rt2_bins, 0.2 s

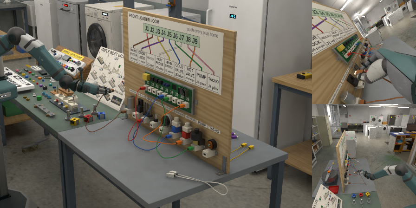R 634 510 226, 22 94 -25, 97 -23 -4, 6, tips 15 32 124, 16 60 126, 6 45 63. Base. Camera 2703 -775 995, -75 58 -33, 61 79 -1

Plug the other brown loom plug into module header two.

0 136 134 170 138 129 126 255 128 128 128 128 128 128 128 128 128 128 128 128
